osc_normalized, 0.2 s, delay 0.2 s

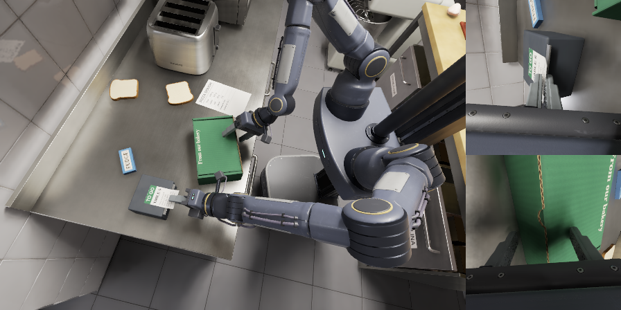R 515 -21 63, 62 5 -79, 78 7 62, 77. L 719 215 88, 86 -25 -45, -44 12 -89, 4. Base. Camera 597 381 783, -9 -41 -91, -100 6 7

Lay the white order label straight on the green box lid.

[0.004, 0.000, 0.059, 0.000, 0.000, 0.000, -0.39, 0.008, -0.001, 0.042, 0.000, 0.000, 0.000, 1.00, 0.000, 0.000, 0.000]
